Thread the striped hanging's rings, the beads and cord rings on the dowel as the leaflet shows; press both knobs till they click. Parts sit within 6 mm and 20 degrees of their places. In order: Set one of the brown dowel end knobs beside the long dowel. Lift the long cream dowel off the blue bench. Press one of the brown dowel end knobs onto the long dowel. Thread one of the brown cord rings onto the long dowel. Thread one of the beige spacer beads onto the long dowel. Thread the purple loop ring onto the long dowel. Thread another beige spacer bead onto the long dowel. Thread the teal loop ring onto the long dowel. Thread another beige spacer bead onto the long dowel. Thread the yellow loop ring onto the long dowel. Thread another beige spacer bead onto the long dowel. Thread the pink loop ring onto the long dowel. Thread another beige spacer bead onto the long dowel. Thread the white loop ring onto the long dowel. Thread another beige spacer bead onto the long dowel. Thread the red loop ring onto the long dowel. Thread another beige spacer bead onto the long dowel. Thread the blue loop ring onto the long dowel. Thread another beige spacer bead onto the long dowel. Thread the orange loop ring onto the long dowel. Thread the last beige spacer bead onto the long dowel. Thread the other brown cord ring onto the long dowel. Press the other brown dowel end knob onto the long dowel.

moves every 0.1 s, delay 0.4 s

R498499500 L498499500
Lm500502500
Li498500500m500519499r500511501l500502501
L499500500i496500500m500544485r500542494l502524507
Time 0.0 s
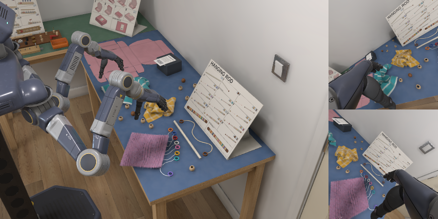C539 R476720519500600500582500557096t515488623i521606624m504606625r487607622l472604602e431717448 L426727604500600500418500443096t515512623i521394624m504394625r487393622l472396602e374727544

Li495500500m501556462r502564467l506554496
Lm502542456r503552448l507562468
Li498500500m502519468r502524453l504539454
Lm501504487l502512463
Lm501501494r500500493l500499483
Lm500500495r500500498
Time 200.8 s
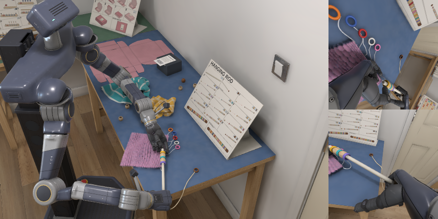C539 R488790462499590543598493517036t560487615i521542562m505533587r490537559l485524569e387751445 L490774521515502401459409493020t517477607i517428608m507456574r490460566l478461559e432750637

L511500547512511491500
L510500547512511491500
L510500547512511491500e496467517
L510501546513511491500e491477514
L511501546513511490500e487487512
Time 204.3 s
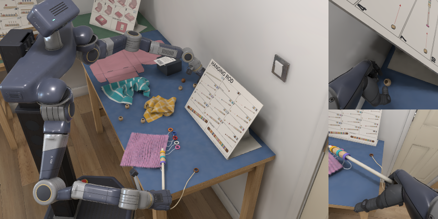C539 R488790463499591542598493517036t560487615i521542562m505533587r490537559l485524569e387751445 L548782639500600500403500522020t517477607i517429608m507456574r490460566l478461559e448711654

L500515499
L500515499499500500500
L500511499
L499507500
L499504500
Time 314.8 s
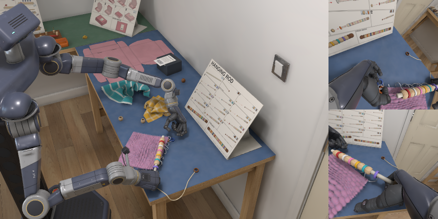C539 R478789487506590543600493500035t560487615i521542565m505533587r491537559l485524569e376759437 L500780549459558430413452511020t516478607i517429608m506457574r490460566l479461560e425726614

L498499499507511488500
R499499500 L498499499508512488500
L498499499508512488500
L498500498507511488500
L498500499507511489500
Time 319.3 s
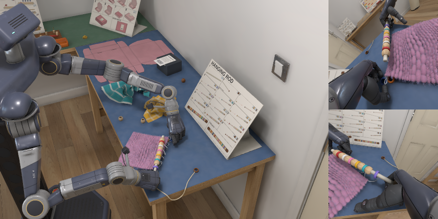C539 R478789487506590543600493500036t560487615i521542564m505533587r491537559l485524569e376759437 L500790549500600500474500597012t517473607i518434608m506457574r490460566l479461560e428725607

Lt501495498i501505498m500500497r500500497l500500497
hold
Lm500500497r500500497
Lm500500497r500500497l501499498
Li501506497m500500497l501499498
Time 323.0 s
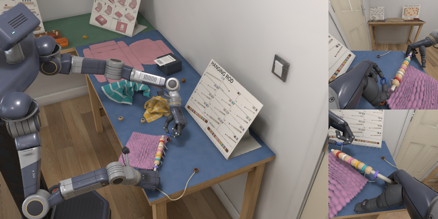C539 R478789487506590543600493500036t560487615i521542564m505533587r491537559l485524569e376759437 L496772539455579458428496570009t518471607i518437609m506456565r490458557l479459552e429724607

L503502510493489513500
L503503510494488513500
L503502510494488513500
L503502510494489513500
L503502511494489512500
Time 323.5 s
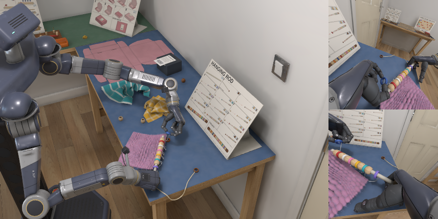C539 R478789487506590543600493500036t560487615i521542564m505533587r491537559l485524569e376759437 L496771540450561439417485553009t518471607i518437609m506456565r490458557l479459552e426727610

R500499501 L503503510493488512500
R502499501501500500500 L502502510493488513500
R506499502 L502502510494488513500
R510499504501500499500 L502502510494488513500
R514498506502500499500 L502502509494489512500e495504506
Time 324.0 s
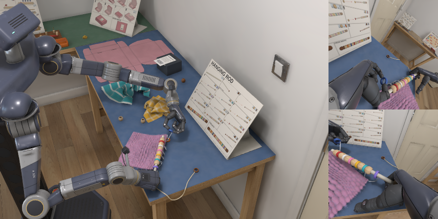C539 R478789487506590543600493500036t560487615i521542564m505533587r491537559l485524569e376759437 L498772545453541422412470537009t518471607i518437609m506456565r490458557l479459552e423731612

R516498507502499499500 L502502509494490511500
R516498507502499499500 L501501507495491510500
R515498505 L501501505496493507500
R511498504501500499500 L500500503498497503500
R507499503501500499500 L499500501500499501500
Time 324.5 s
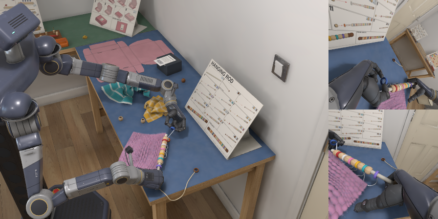C539 R483789489506589545600493500036t560487615i521542564m505533587r491537559l485524569e383757436 L500772549465520409415453522009t518471607i518437609m506456565r490458557l479459552e420735616

R503499501 L498499500
L498499500500500500500
hold
hold
hold
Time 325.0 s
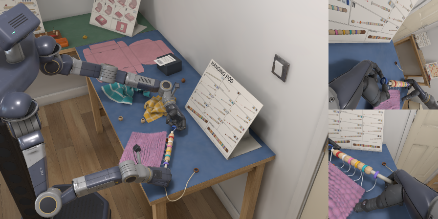C539 R490788491506588547600492501036t560487615i521542564m505533587r491537559l485524569e388756437 L501773551471513405418446518009t518471607i518437609m506456565r490458557l479459552e418736617

hold
hold
hold
hold
R499500500 L498499499499496500500
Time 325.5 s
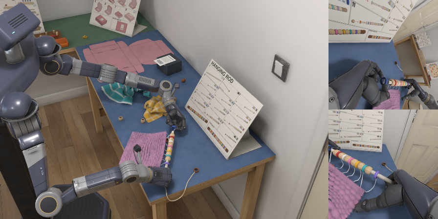C539 R490788491507588547600492501036t560487615i521542564m505533587r491537559l485524569e388756437 L501773551471513405418446518009t518471607i518437609m506456565r490458557l479459552e418736617

L497500498497492500500
L496500498497490500500
L496499498497489500500
L496499498497489499500
L497500497497491499500
L497500494498494500500e494505502
L497500491e500501500
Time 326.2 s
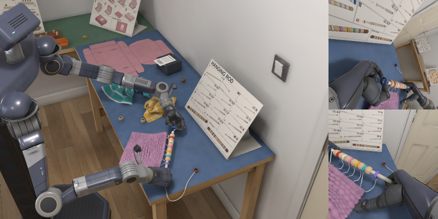C539 R490789491507588547600492501036t560487615i521542564m505533587r491537559l485524569e388756437 L501773550482509402416446510009t518471607i518437609m506456565r490458557l479459552e411742621

L497499490e503501497
L497500490e503501496
L497500489t500497498i501507496m500500499r500499500e503500496
L497500488
L497500488
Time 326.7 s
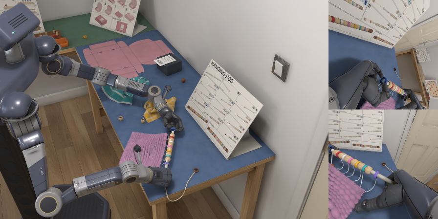C539 R490789491507588547600492501036t560487615i521542564m505533587r491537559l485524569e388756437 L500773547494506400415447502009t518471607i518437609m506456565r490458557l479459552e407745623

L497500489t500496498i501506498
L497500492
hold
hold
hold
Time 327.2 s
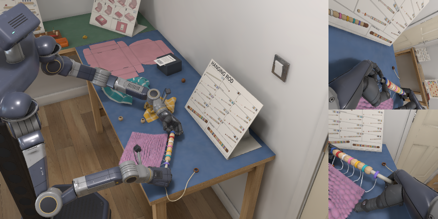C539 R490789491507588547600492501036t560487615i521542564m505533587r491537559l485524569e388756437 L500773541494506400415447502009t518471607i518438608m506456564r490458558l479459552e408745621

hold
hold
hold
hold
hold
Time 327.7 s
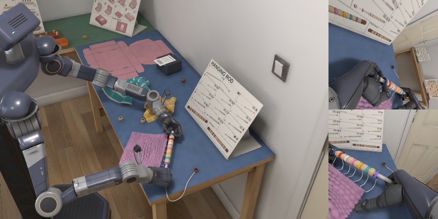C539 R490789491507588547600492501036t560487615i521542564m505533587r491537559l485524569e388756437 L499774539494506400415447502009t518471607i518438609m506456564r490458558l479459552e408745621

Lt500497498i501504498m500500502r500500501l500500501
Lt499501499i500498498m500501505r500500502
Lt499505500i499493499m500501509r500502507l501502505
Lt499507500i499491499r500501504l500501504
Lm500500505
Lt500502499r500500502l500500502
Lr500501503
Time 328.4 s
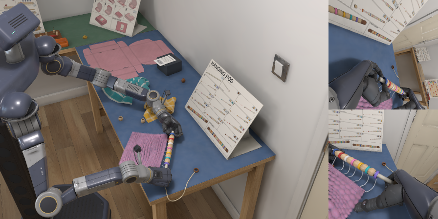C539 R490789491507588547600492501036t560487615i521542564m505533587r491537559l485524569e388756437 L499773539494506400415447502011t517472607i518436607m506457569r490458560l478459554e408745621

hold
L499499501l500500501
Li500501500r500500501
L500499509
L501498519
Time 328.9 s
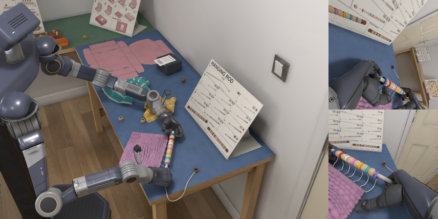C539 R490789491507588547600492501036t560487615i521542564m505533587r491537559l485524569e388756437 L499773539494506400415447502020t517477606i517428607m506457574r490460565l478460558e408745621

L498498524502500500500l501501501
L493498524506500499500
L485499521511500499500e491486525
L477500519515500499500e490478532
L473500518517500499500
L471501517518500499500
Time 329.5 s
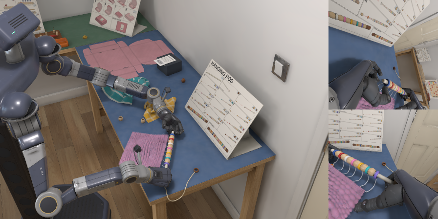C539 R490789491507588547600492501036t560487615i521542564m505533587r491537559l485524569e388756437 L499773547494509401415447500019t517477606i517429607m506457574r490460566l479461559e405744625

L470501516519500499500
L470501516519499499500
L470502516519499500500
L471502516518500500500e500456514
L471502515518500499500e500463509
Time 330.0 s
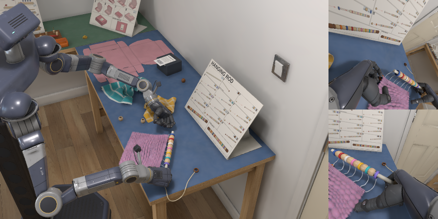C539 R490789491507588547600492501036t560487615i521542564m505533587r491537559l485524569e388756437 L486775557495538408415450484019t517477606i517429607m506457574r490460566l479461560e399729643

R499499500 L470502515519500499500
L470502515519499500500
L471502515519499500500
L471502514519500499500
L471503515519500499500e502490499
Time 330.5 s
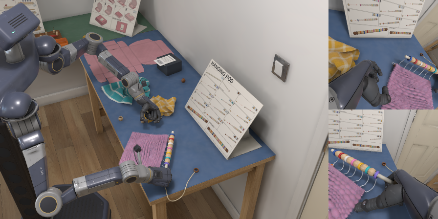C539 R490789491507588547600492501036t560487615i521542564m505533587r491537559l485524569e388756437 L470777567497567426414460467019t517477606i517429607m506457574r490460566l479461560e397708651

L471503515519499499500e504491499
L471503514518499499500e506494497
L471504514519500499500e511495494
L471504514519500500500e514496493
L472504514518499500500e517499489
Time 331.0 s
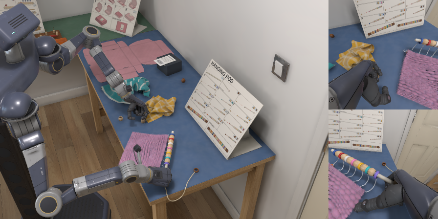C539 R490788491507588547600492501036t560487615i521542564m505533587r491537559l485524569e388756437 L454780576499589455415475454019t517477606i517429607m506457574r490460566l479461560e395702652

L473504513517499499500
L478503510514500500500
L485502507510500500500
L492502504506500500500
L496501501
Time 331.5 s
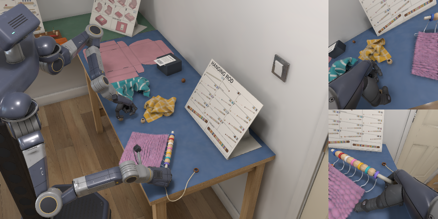C539 R490789491507588547600492501036t560487615i521542564m505533587r491537559l485524569e388756437 L439782585500599487415493447019t517477606i517429607m506457574r490460566l479461560e402701648

hold
hold
hold
hold
L499510499
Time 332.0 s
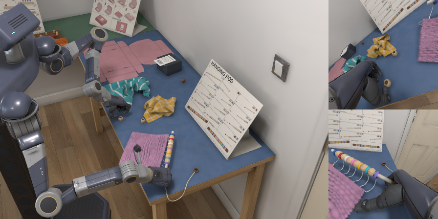C539 R490789491507588547600492501036t560487615i521542564m505533587r491537559l485524569e388756437 L434783588500600500415500447019t517477606i517429607m506457574r490460566l479461560e405702646

L498520499e505511495
L498518499e505510495
L499510500
hold
L499500500
hold
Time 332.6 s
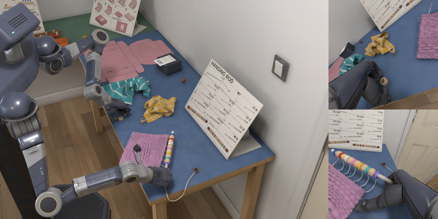C539 R490789491507588547600492501036t560487615i521542564m505533587r491537559l485524569e388756437 L433789588500600500415500447019t517477606i517429607m506457574r490460566l479461560e407706644

L499500500
Lt500496500i500504500
Lt500495500
Li500505500
Li500505500
Lt500498500
Li500505500
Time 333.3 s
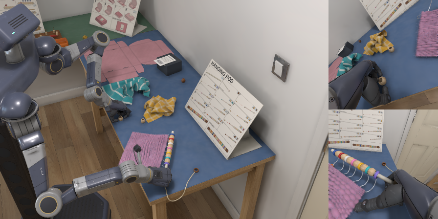C539 R490789491507588547600492501036t560487615i521542564m505533587r491537559l485524569e388756437 L433790588500600500415500447017t517476606i517431607m506457574r490460566l479461560e407707644

Lt500502500i500501500
Lt500500499i500502499m500500499r500500498l500500499
Lt500498499i500503498m500500497r500500497l500500497
Lt501495499l501500497
Li501504499m500500497r500500497
Lm500500497r500500497l501499497
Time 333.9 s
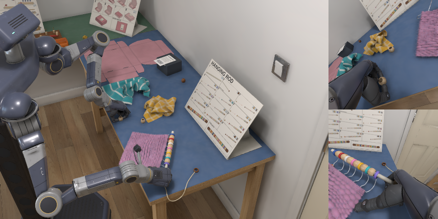C539 R490789491507588547600492501036t560487615i521542564m505533587r491537559l485524569e388756437 L433790588500600500415500447011t517473606i518436608m506457574r490460566l479461560e407707644

Lt500497499m500500497
L499498500m500500497r500500497
R500498500501500499500 L500491500m500500497r500499497l500500498
L501484499499500501500
R500498500 L507482496496499502500
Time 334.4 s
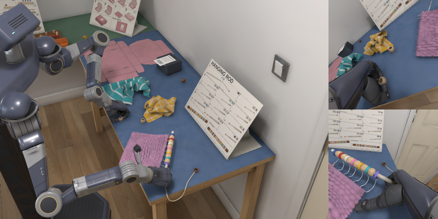C539 R490789491507588547600492501036t560487615i521542564m505533587r491537559l485524569e388756437 L433790588500600500415500447009t518471606i518437608m506457569r490460562l479461555e407707644

L512484493492498503500m500499498r500499499l500499499
L520489491488498504500e489489509
L525493488485498504500e490492508
L528495486483497505500r499499499
L528496485482497506500
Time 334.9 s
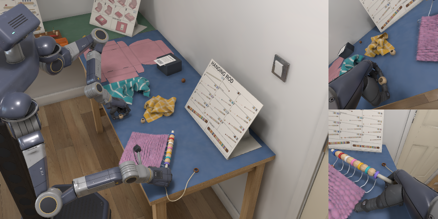C539 R490788491507588548600491501036t560487615i521542564m505533587r491537559l485524569e388756437 L436784586498600495416496446009t518470606i518437608m506457566r490459559l479460553e404702647

L529495486482497505500
L528496486482497505500e498510500
L528496486482497505500e501511498
L528496485482497505500e503513497
L528496485482497505500e505518494
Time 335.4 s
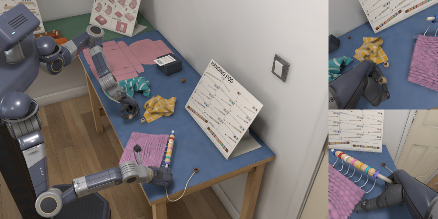C539 R491788491507588548600491501036t560487615i521542564m505533587r491537559l485524569e388756437 L450780578490594466420472447009t518470606i518437608m506456564r490458557l479459552e400703649

L528497485483497505500e506520493
L527497486483497505500e507521491
L527497485482497505500e508525488
L528497485482496505500e509525486
L527498485483497505500
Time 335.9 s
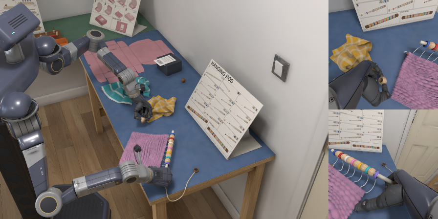C539 R491788491507588548600491501036t560487615i521542564m505533587r491537559l485524569e388756437 L466778569484575436427448456009t518470606i518437608m506456564r490458557l479459552e402710647

L527498485483497505500
L527498484483497505500
L527498484482496505500
L527498484482496506500
L526498485484497505500
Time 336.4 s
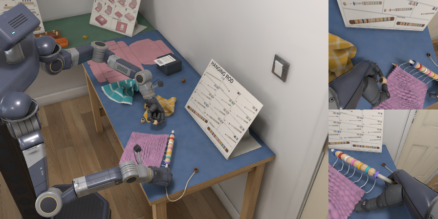C539 R491788491507588548600491501036t560487615i521542564m505533587r491537559l485524569e388756437 L481776561482549415435429473009t518470606i518437608m506456564r490458557l479459552e407724639

L523498486485497504500
L517498489488497503500
L511498493492498502500
L505499497
hold
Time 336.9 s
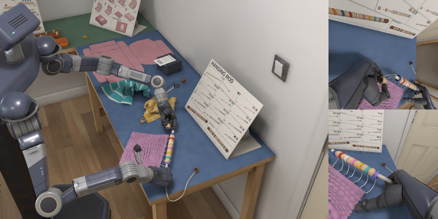C539 R491788491507588548600491501036t560487615i521542564m505533587r491537559l485524569e388756437 L497774552484517403443418495009t518470606i518437608m506456564r490458557l479459552e415733624

hold
hold
hold
L498496500501500500500e502494502
L497494500502500500500
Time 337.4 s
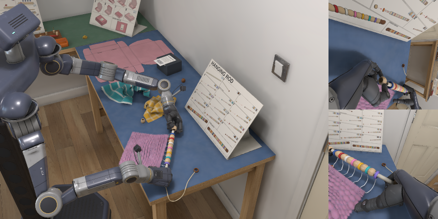C539 R490788491507588548600491501036t560487615i521542564m505533587r491537559l485524569e388756437 L501773549486507401446416502009t518470606i518437608m506456564r490458557l479459552e418735619

L497494501503500500500
L498496501
hold
R499499500
hold
hold
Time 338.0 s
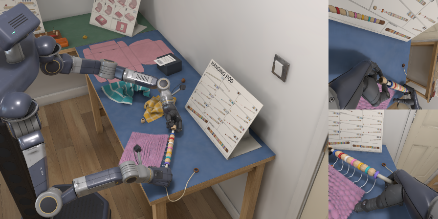C539 R490788491507588548600491501036t560487615i521542564m505533587r491537559l485524569e388756437 L501772549486510401446416499009t518470606i518437608m506456564r490458557l479459552e418732622

hold
hold
L498500499
L497500496499500500500
L497500493
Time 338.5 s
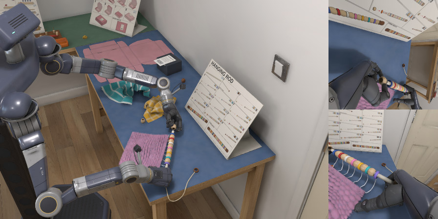C539 R490788491507588548600491501036t560487615i521542564m505533587r491537559l485524569e388756437 L501771549486510402446416499009t518470606i518437608m506456564r490458557l479459552e418732622

L497500491
L497500490
L497500490
L497500489
L497500489
L497500490
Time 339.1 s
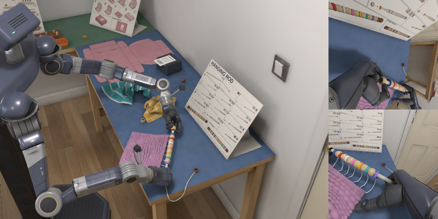C539 R490788491507588548600491501036t560487615i521542564m505533587r491537559l485524569e388756437 L500772546486509401446416500009t518470606i518437608m506456564r490458557l479459552e418733621

L497500490
L497500490
L497500490
Lt500497498i501506498
L498499498
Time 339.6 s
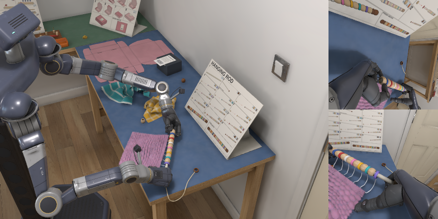C539 R490788491507587548600491501036t560487615i521542564m505533587r491537559l485524569e388756437 L499772540486509401446416500009t518470606i518437608m506456564r490458557l479459552e418734619

hold
hold
hold
hold
hold
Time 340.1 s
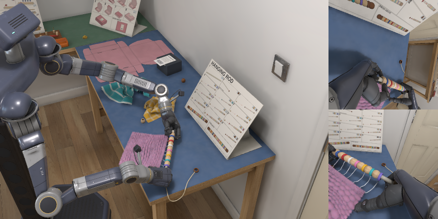C539 R490788491507587548600491501036t560487615i521542564m505533587r491537559l485524569e388756437 L499772537486509401446416500009t518470606i518437608m506456564r490458557l479459552e419734618

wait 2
R496499492 L496499492
R494498484e493497493 L494499484
R493498481 L492498481e504498496
R493498481 L493498482e504497496
R493498482 L493498482
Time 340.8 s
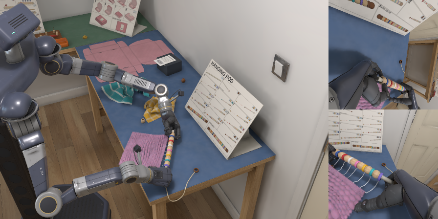C539 R490788490507587548600491501036t560487615i521542564m505533587r491537559l485524569e387756436 L498772536486509401446416500009t518470606i518437608m506456564r490458557l479459552e419734618

R493498483500499500500 L493499483
R494499487 L494499487
R496500492 L495500492
R498502501 L497501501
R500502508 L499502508
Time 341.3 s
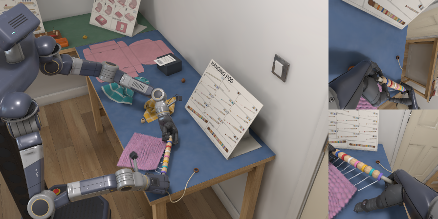C539 R487787480507587548600491501036t560487615i521542564m505533587r491537559l485524569e382755433 L495772526486509401446416500009t518470606i518437608m506456564r490458557l479459552e420734616

R500502510 L501502510
R500501508 L500501508
L499500504
R499499502
hold
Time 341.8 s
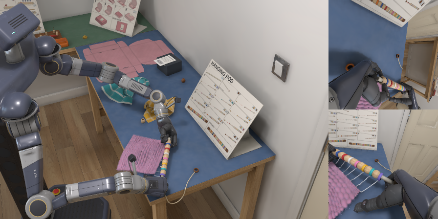C539 R486789480507587548600491501036t560487615i521542564m505533587r491537559l485524569e381756434 L495773526486509401446416500009t518470606i518437608m506456564r490458557l479459552e419735616

hold
hold
hold
hold
hold
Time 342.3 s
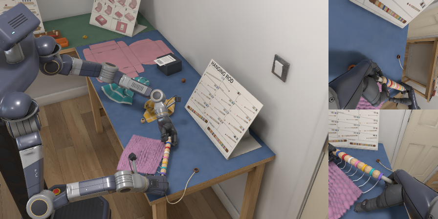C539 R486789481507587548600491501036t560487615i521542564m505533587r491537559l485524569e382756434 L495773527486509401446416500009t518470606i518437608m506456564r490458557l479459552e419735616

hold
hold
hold
hold
hold
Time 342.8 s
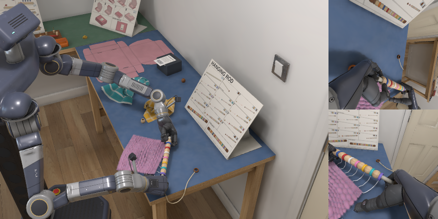C539 R486789481507587548600491501036t560487615i521542564m505533587r491537559l485524569e382756434 L495773527486509401446416500009t518470606i518437608m506456564r490458557l479459552e419735616

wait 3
Lt499500500i500502499m500500502r500500502l500500501
Lt499504501i499496499m500501507r500501504
Lt499507501i499492500m500501505r500501507l500501504
Lt499507500i499492499m500500504r500501506
Li499495500m500500506r500501505
Lm500500505r500500502l500500502
Lt500500499r500500501
L499499502t500499500l500500502
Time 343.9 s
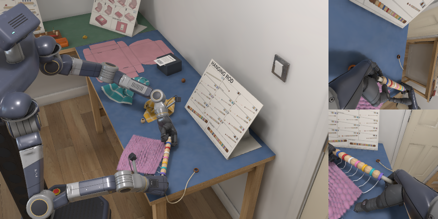C539 R486789481507587548600491501036t560487615i521542564m505533587r491537559l485524569e382756434 L495773527486509401446416500016t517475607i517431608m506457569r490459563l478460555e419735616

L500499505
L501499509l501500501
L502498515i500501500
L502498519501501499500
L501498518503503497500l500501501
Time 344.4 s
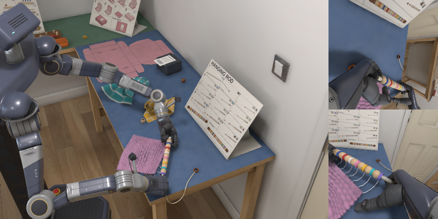C539 R486789481507587548600491501036t560487615i521543564m505533587r491537559l485524569e382756434 L495773527486509401446416500020t517478606i517428608m506457574r490460566l478460558e419735617

L501498515505505494500e503492504
L501499510507507492500e506489501
L500500506509509490500
L499501504510510489500
L499501504511510489500
